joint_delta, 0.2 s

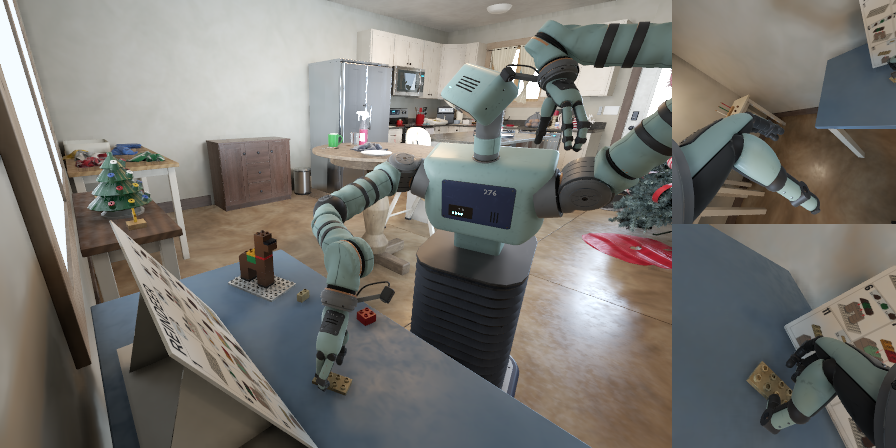R joints 88 36 -59 69 70 -75 63, 723 -76 759, 0 0 -100, 98 20 0, 27, tips 13 12 91, 14 67 91, 5 37 62. L joints 170 72 -82 123 -122 155 -129, 329 153 1136, 0 0 -100, -82 -57 0, 81, tips 13 10 103, 18 -89 104, 3 -90 105. Torso joints 103. Base. Camera 1067 174 1194, -77 -54 -34, -58 81 0

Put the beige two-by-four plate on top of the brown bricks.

R485496497495482520495501t500500500i500500500m500500500 B500500500
